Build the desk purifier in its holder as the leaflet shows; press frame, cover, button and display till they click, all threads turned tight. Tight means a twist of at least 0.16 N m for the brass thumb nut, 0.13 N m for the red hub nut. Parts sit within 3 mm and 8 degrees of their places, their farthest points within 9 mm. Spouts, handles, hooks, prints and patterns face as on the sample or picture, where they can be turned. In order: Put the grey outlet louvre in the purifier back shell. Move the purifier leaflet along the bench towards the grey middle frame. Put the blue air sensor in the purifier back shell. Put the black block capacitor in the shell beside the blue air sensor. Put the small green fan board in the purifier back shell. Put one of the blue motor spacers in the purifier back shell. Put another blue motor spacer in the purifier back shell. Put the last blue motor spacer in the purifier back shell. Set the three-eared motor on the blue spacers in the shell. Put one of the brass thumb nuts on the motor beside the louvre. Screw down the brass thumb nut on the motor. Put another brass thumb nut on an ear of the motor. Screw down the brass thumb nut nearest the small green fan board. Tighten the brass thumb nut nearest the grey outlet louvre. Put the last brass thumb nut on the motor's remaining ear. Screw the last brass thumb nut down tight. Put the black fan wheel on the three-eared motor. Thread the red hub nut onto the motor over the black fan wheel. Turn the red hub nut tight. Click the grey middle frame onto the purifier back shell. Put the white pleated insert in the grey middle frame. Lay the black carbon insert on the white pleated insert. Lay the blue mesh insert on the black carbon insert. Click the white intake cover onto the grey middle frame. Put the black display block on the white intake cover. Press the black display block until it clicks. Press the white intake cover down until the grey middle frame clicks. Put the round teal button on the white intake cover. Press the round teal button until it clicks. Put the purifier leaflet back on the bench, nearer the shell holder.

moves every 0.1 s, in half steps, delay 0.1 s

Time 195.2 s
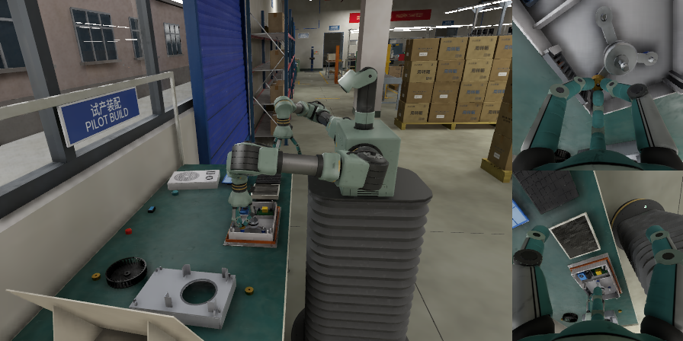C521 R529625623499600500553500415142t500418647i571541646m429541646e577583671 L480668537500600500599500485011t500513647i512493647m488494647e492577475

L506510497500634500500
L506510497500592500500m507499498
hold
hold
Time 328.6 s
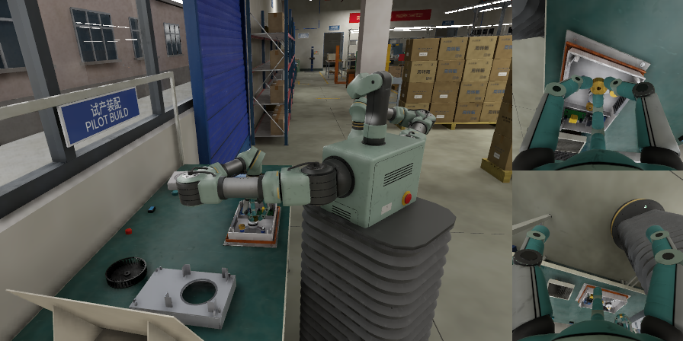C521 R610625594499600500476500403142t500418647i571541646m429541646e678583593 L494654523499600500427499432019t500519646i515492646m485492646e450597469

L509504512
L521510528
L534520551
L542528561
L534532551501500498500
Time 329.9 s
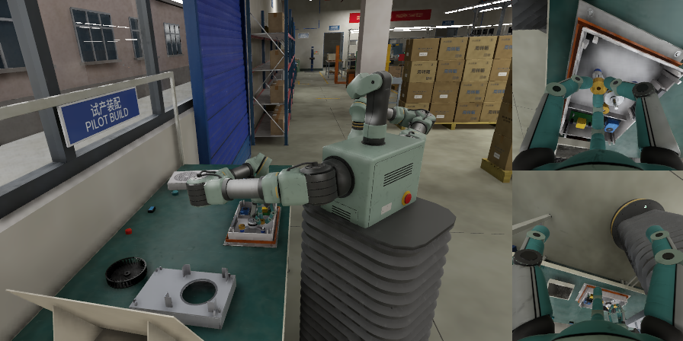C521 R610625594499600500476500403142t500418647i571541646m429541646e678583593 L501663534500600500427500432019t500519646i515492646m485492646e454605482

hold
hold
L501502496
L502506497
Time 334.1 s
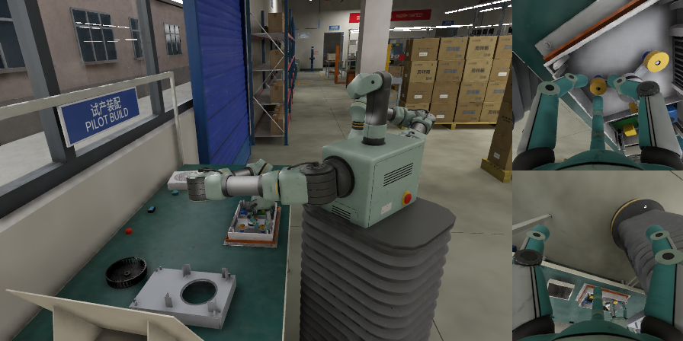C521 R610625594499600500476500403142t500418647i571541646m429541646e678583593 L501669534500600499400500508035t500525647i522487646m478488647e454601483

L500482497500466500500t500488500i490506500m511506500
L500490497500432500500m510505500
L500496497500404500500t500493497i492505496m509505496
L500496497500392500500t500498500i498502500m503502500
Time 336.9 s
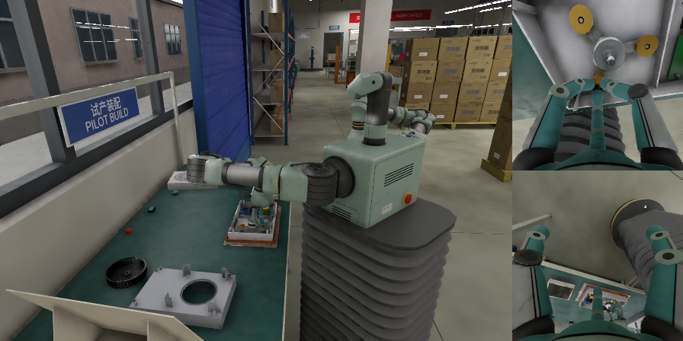C521 R610625594499600500476500403142t500418647i571541646m429541646e678583593 L501667534499600500481500598011t500514646i511492647m489493646e455588486

L501514496500652497500e511466518
L501514496500650500500i502500502m497495502e510466517
L502514494498650499500i503500502m497496502e510470517
L500514493498650499500e513470520
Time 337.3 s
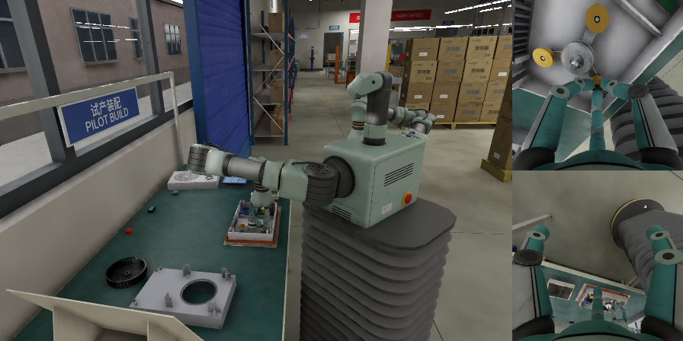C521 R610625594499600500476500403142t500418647i571541646m429541646e678583593 L501667534500600500568500573011t500514646i511492647m489492647e456581488

L499514494498650499500i504501502
L499514494498650499500
L499512494498650499500
L499512494498652499500m497496503
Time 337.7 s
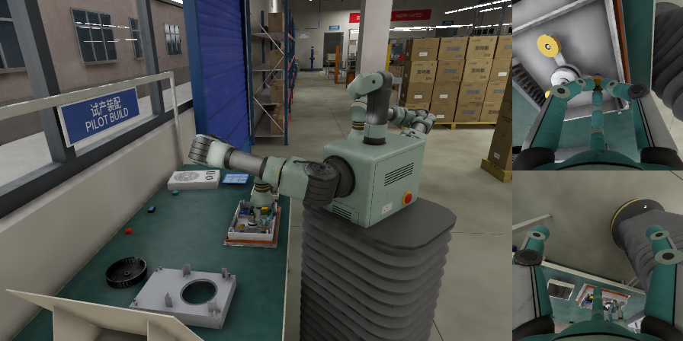C521 R610625594499600500476500403142t500418647i571541646m429541646e678583593 L501667534499600500600501500011t500514646i510493646m488493646e458574491

L499512494498652499500i505500502e506494509
L499512494498652499500m497496503e504500508
L501512496498650499500i506500502e499512504
L501512496498650499500i506499502
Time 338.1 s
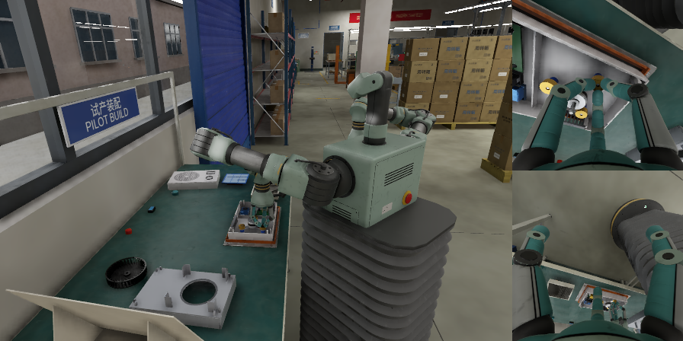C521 R610625594499600500476500403142t500418647i571541646m429541646e678583593 L501667534499600500566501425010t500514646i510494646m489494646e460570492

L501512496498650499500
L501512496498642499500
L501512496498604499500
L501512496498560499500m495494503
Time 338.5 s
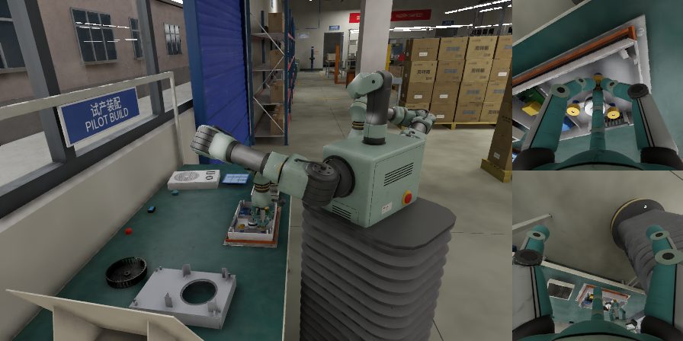C521 R610625594499600500476500403142t500418647i571541646m429541646e678583593 L501667534499600500490500400010t500514646i511494646m489494646e461568493

Li506497503
Lm495493503
hold
Li506496503
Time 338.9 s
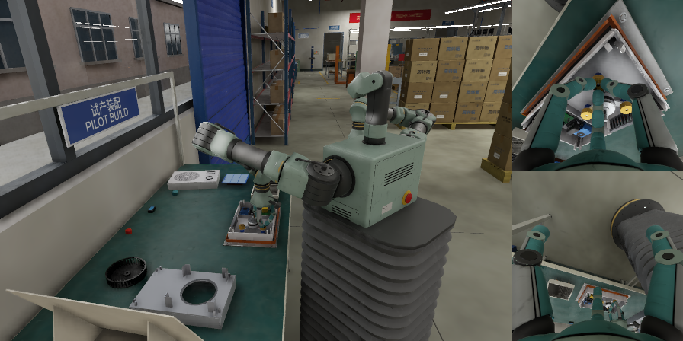C521 R610625594499600500476500403142t500418647i571541646m429541646e678583593 L501667534500600500465500406009t500514646i511495646m489495646e462566494

L499506494m495492503
L501496496m495492504
L501492496498476499500i507496504m494492504
L501492498500432500500
L500494497500390500500i499500500m496496502
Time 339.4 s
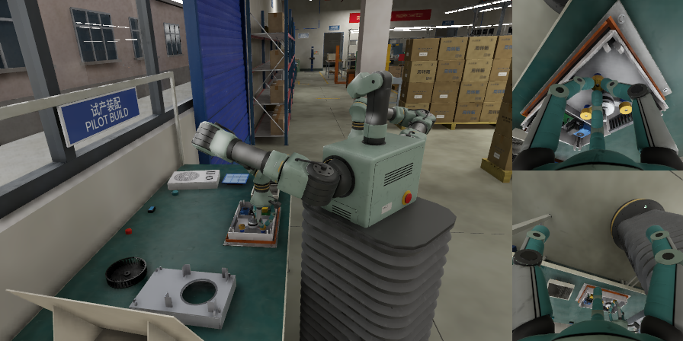C521 R610625594499600500476500403142t500418647i571541646m429541646e678583593 L501667534500600500465500406012t500514646i513493647m489492647e462566494

L500496497500366500500i495502497m502504498
L498496496500358500500m503506497
L498498496500354500500
L500498497500354500500
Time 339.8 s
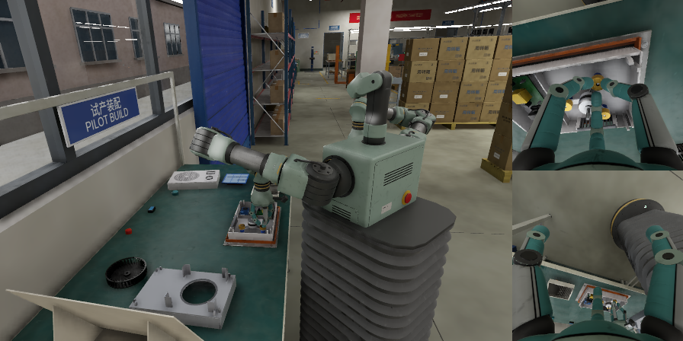C521 R610625594499600500476500403142t500418647i571541646m429541646e678583593 L502666534500600500532500405015t500514647i513492647m486491648e459570491

L500500497500354500500m501501500
L500498497500354500500
L500498497500354500500
L500498497500354500500
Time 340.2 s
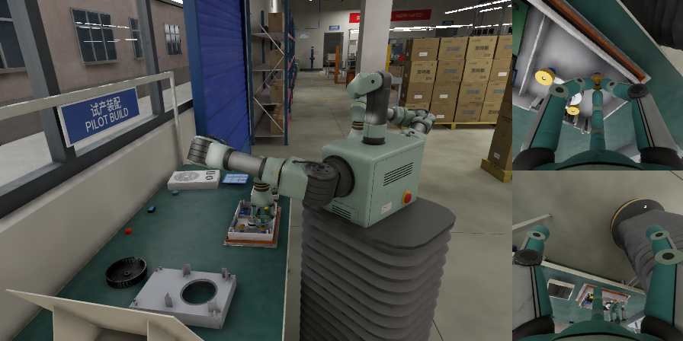C521 R610625594499600500476500403142t500418647i571541646m429541646e678583593 L501667534500600499591500459012t500514646i512493647m488493647e457576489

L501498496500354500500
L500498497502354501500
L500498497499354502500e495534494
L501498498499354502500
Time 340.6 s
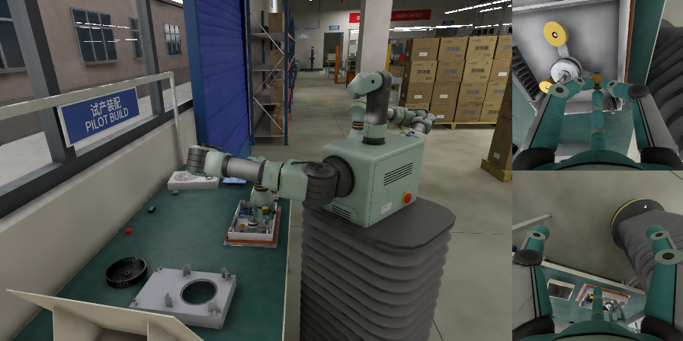C521 R610625594499600500476500403142t500418647i571541646m429541646e678583593 L501666534500600500592500539012t500514646i512493647m488493647e455583487

L501498498500354500500
L501500498500354500500
L500498497500354500500
L500498497500354500500
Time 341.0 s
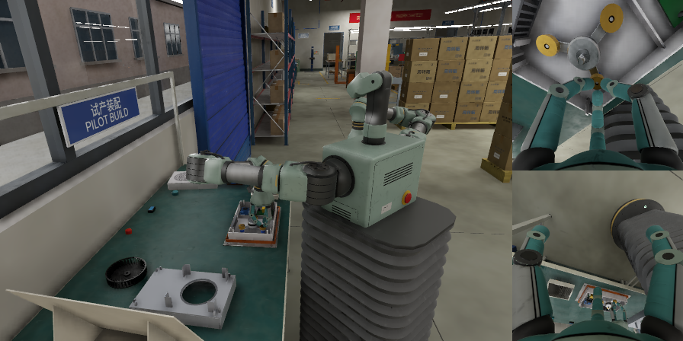C521 R610625594499600500476500403142t500418647i571541646m429541646e678583593 L502666534500600500535500594012t500514646i512493647m488493647e454589485

L500498497500354500500
L501498496499354502500
L501498496499354502500
L500498497499354502500
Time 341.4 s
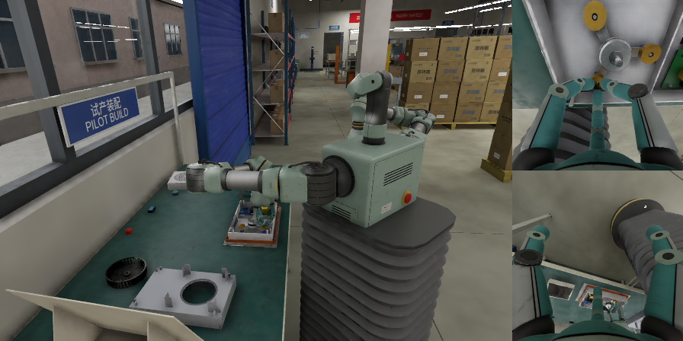C521 R610625594499600500476500403142t500418647i571541646m429541646e678583593 L501666534501600500455501589012t500514646i512493646m488493647e454596483

L500498497502354501500
L500498497502354501500
L500498497500354500500
L500498497500354500500e507540498
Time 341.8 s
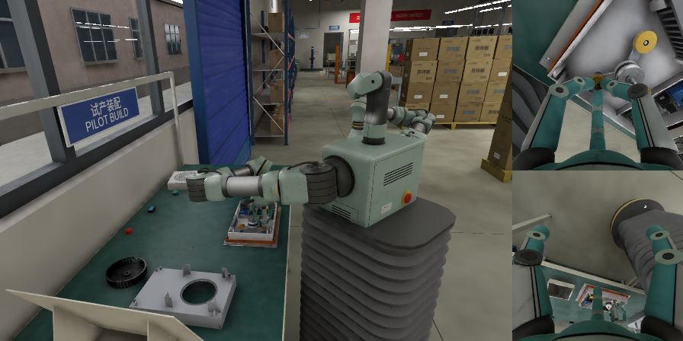C521 R610625594499600500476500403142t500418647i571541646m429541646e678583593 L501666534500600500407500537012t500514646i512493646m488493647e454603482

L501500498500354500500
L501498498500354500500
L501498498500354500500
L500504497500378500500
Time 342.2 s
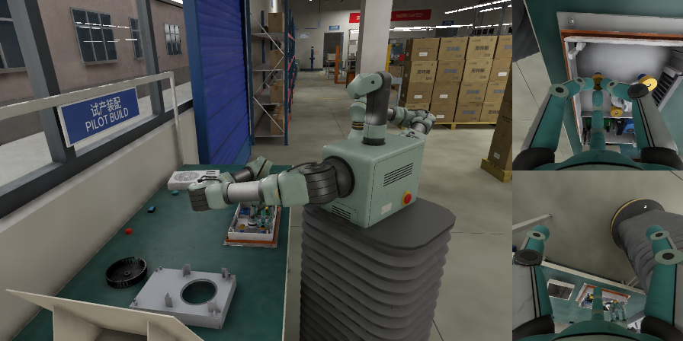C521 R610625594499600500476500403142t500418647i571541646m429541646e678583593 L502667534500600500414500449012t500514646i512493646m488493647e455610481

L500514497500422500500
L500518497500490500500
L500514497500558500500
L501512496500610500500
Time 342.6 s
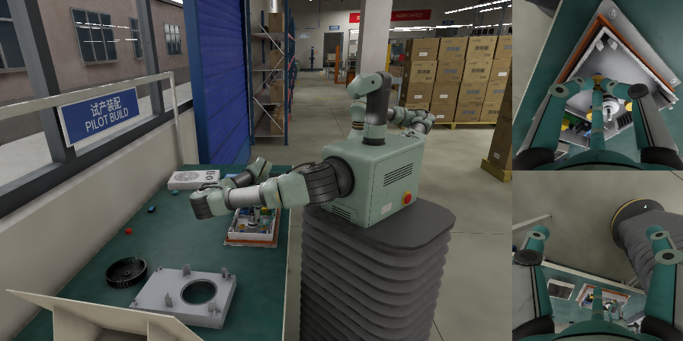C521 R610625594499600500476500403142t500418647i571541646m429541646e678583593 L501667534500600500452500412011t500514646i512493646m489493646e457616480

L500512493498638499500
L500510493498648499500
L499510494497652500500i499501500m498498502
L499510494497652500500
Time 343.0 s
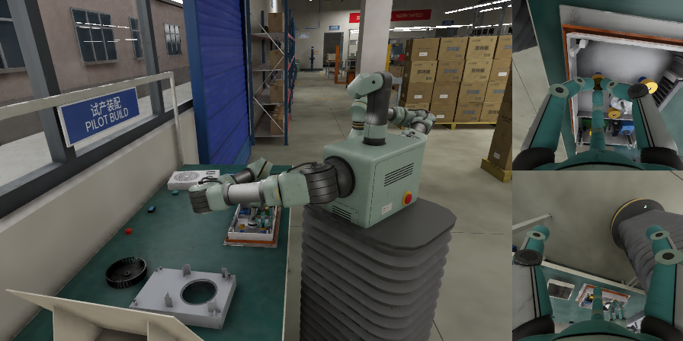C521 R610625594499600500476500403142t500418647i571541646m429541646e678583593 L502668534500600501408500460011t500514646i512493646m489494645e455610481

L499510494498652499500m497498503
L499510494498650499500t500500501
L498510496500650500500
L498510496500650500500m496497504
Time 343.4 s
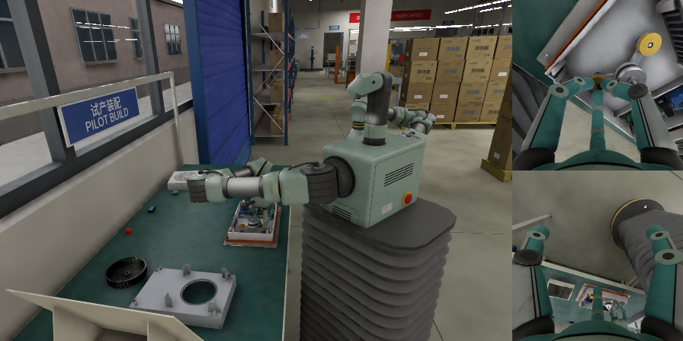C521 R610625594499600500476500403142t500418647i571541646m429541646e678583593 L502668534500600500405500532010t500514646i513493647m490494645e454602482

L498510496500652500500i498502500
L498512496500652500500m495497503e502454514
L497512498500652500500t500501500m494497503
L497512498500652500500i497503499m494497504
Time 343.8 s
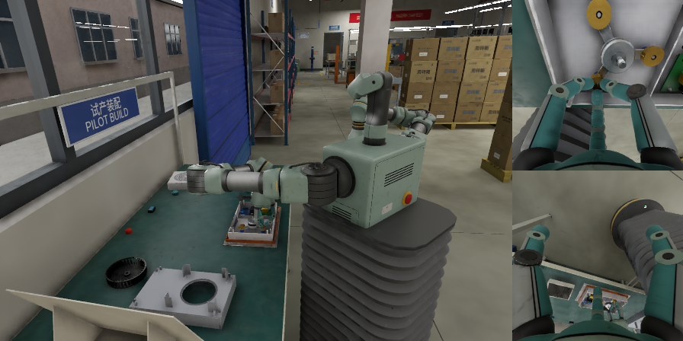C521 R610625594499600500476500403142t500418647i571541646m429541646e678583593 L502668534500600500469500595010t500513647i513492647m490494646e454595484

L498512499500652500500m494497504
L498512499500652500500m494497504
L498512499500652500500i498504498m493497504
L500512497501652498500
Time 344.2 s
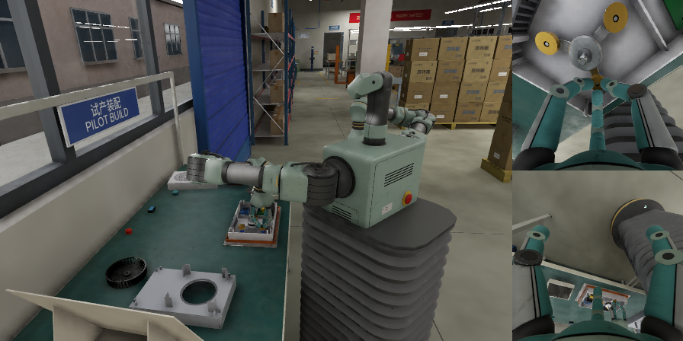C521 R610625594499600500476500403142t500418647i571541646m429541646e678583593 L501668534500600499550501587011t500514647i512491647m490493646e455587486

L501512498501652498500i498505498m493497504
L501512498501650498500m493497504
L501512498501650498500
L501512498501652498500i497505498m493497504
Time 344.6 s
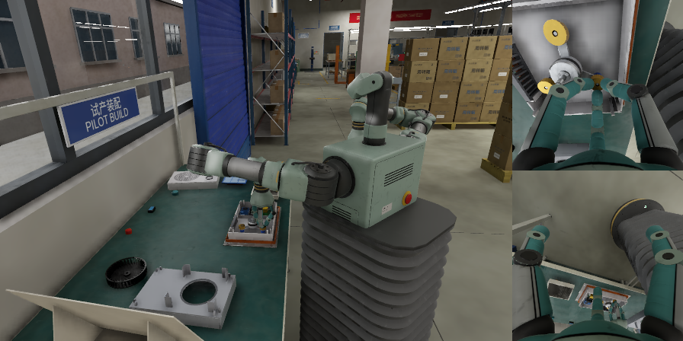C521 R610625594499600500476500403142t500418647i571541646m429541646e678583593 L501668534500600499598500521011t500514647i512492647m489493646e456581488

L501512496501652498500m493497504
L501512496501652498500e514466518
L501512496501652498500
L501512496500652497500e512476517
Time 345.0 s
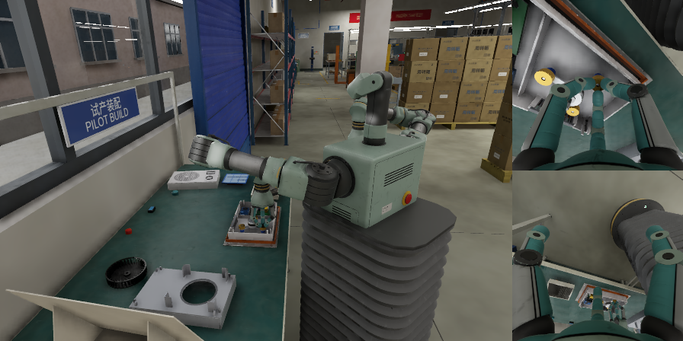C521 R610625594499600500476500403142t500418647i571541646m429541646e678583593 L501668534499600500582501442011t500514647i512495647m488494646e458574491

L502512494500652497500e507492510
L500512493498650499500i498501498m495495504e506494509
L500512493498650499500i498500498
L499512494498626499500i498499499
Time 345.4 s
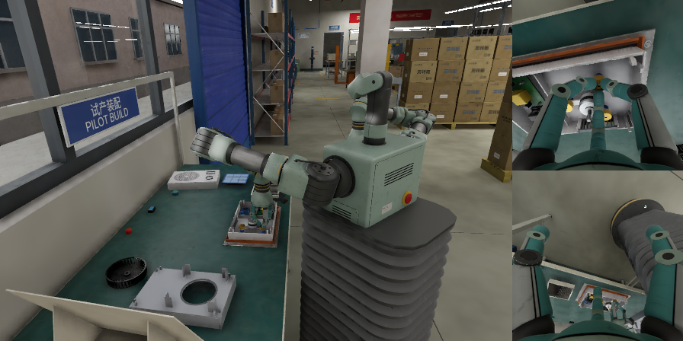C521 R610625594499600500475500403142t500418647i571541646m429541646e678583593 L502668534499600500512501401010t500514647i511496646m487495646e460570493

L499512494498582499500i499499500
Li501498502m494493505
hold
Li502498501
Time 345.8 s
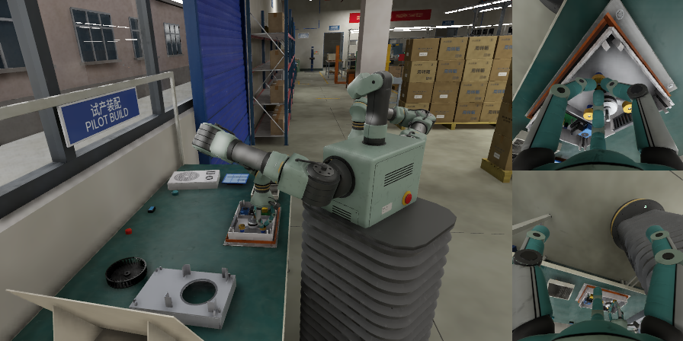C521 R610625594499600500476500403142t500418647i571541646m429541646e678583593 L501668534499600501458500409009t500514647i510495646m489495646e462567494

Lm494492505
L500510493m493492505
L500502493m493491505
L500494493497494498500
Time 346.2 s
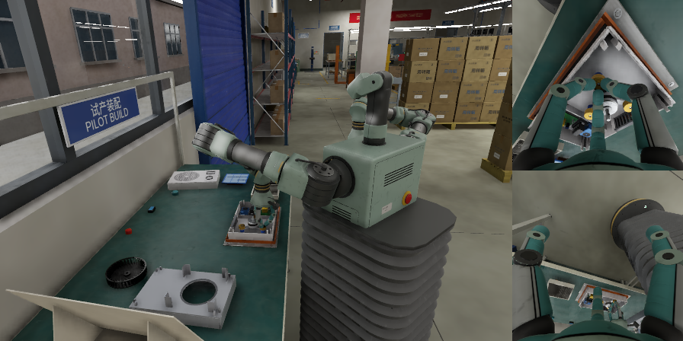C521 R610625594499600500476500403142t500418647i571541646m429541646e678583593 L501668534499600501457500410010t500514647i511494646m489495646e462567494

L499492494498456499500i501499501
L500494497500410497500m493492503
L500496497500374500500m498498500
L500496497500358500500i499501500m502504498
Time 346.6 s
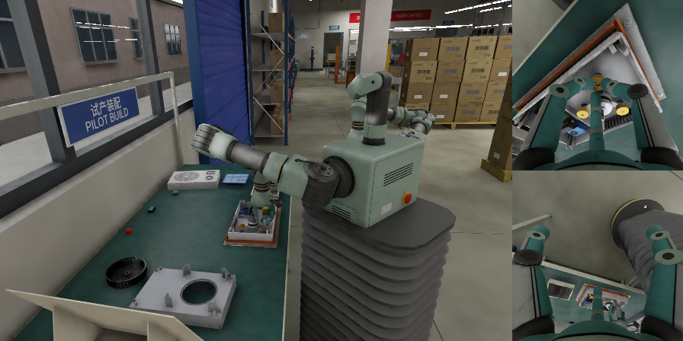C521 R610625594499600500476500403142t500418647i571541646m429541646e678583593 L502667534500600500475500403016t500514647i512493647m485487650e461567493

L499498494500354500500m502505498
L500498497500352500500m503505498
L500500497500352500500m502503498
L500498497500352500500
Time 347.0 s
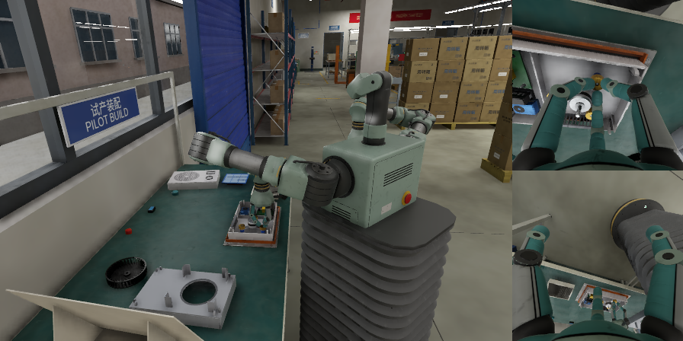C521 R610625594499600500476500403142t500418647i571541646m429541646e678583593 L502667534500600499553500415013t500514647i512493647m487491648e458573490

L500498497500352500500
L500498497502352501500
L500498497502352501500
L500498497502352501500
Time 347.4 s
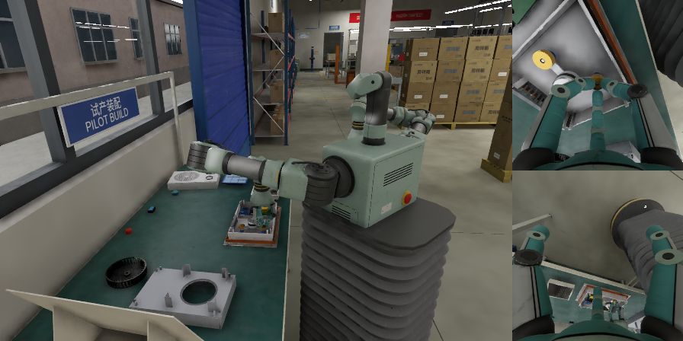C521 R610625594499600500476500403142t500418647i571541646m429541646e678583593 L501667534500600499600500492011t500514647i511493647m488493647e456579488

L501498496500352500500
L500498497500352500500e494538491
L500498497500352500500
L500500497500352500500
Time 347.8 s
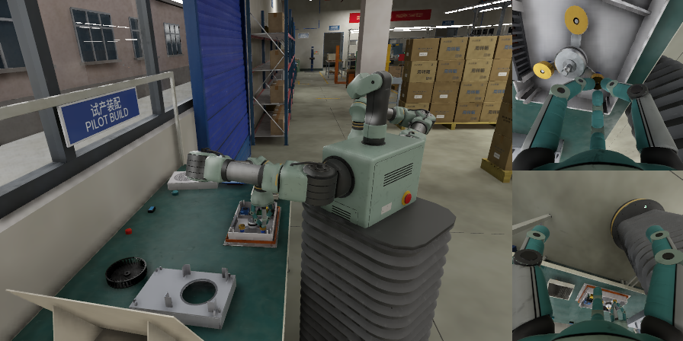C521 R610625594499600500476500403142t500418647i571541646m429541646e678583593 L501667534500600500580500560011t500514647i511493647m488493647e455586486

L500500497500352500500
L500498497500352500500
L500498497500352500500
L501498498500352500500
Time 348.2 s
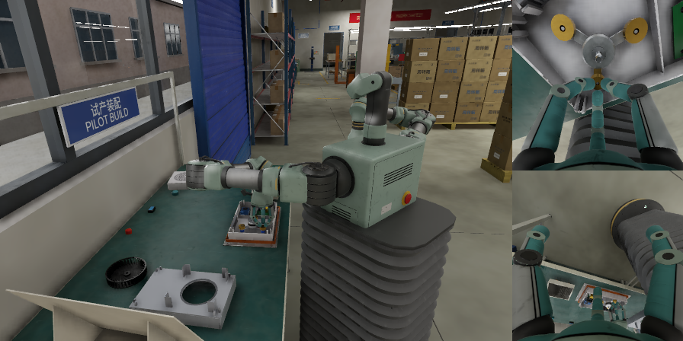C521 R610625594499600500476500403142t500418647i571541646m429541646e678583593 L501667534500600500499500600011t500514647i511493647m488493647e454592484

L502498497500352500500
L501498498500352500500
L500498497499352502500
L500498497499352502500
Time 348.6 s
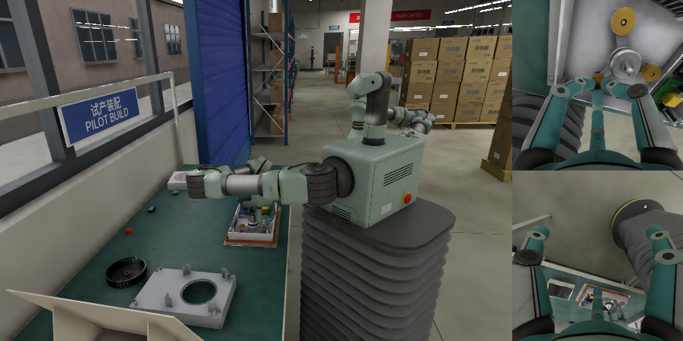C521 R610625594499600500476500403142t500418647i571541646m429541646e678583593 L502667534500600500425500566011t500514647i511493647m488493647e454600482

L500498497500352500500e507538498
L500498497500352500500
L500498497500352500500
L500500497500352500500
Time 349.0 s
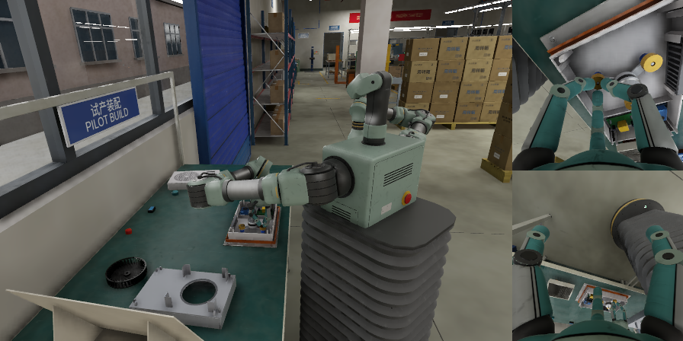C521 R610625594499600500476500403142t500418647i571541646m429541646e678583593 L501667534500600500401500489011t500514647i511493647m488493647e455606481

L500500497500352500500
L501500498500360500500
L500508497500398500500
L501516498500452500500
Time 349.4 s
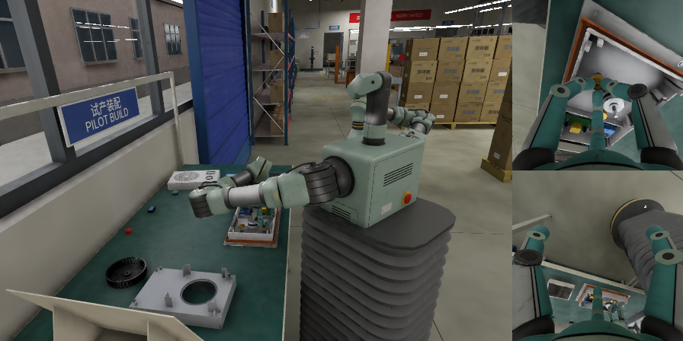C521 R610625594499600500476500403142t500418647i571541646m429541646e678583593 L501667534500600500440500420011t500514647i511493647m488493647e456614480

L500516497500526500500
L500514497500586500500i500499500
L498512496499626502500m501499501
L498512496499644502500i501498501m501498501
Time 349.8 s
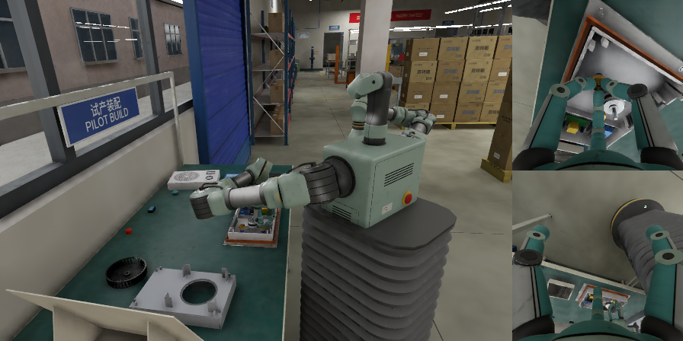C521 R610625594499600500476500403142t500418647i571541646m429541646e678583593 L502668534500600500430500428010t500514647i511495646m488495646e457615480

L498512496500650500500
L499512494500652500500i500498501m500497501
L499512494500652500500m500496502
L498512496500652500500i500497502
